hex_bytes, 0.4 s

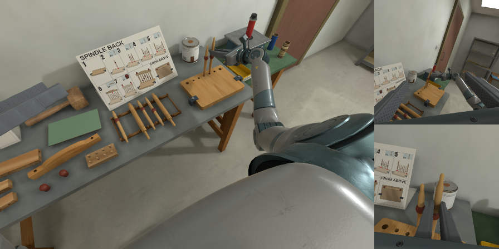R 138 532 819, -63 34 70, 74 0 67, 13. L -279 250 253, 58 7 81, 75 -44 -50, 128. Base. Camera 707, 0 83 56, 100 0 0

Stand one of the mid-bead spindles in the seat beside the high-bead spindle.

7D57F580F800800800FFD7FF8057FF800800800000800800800
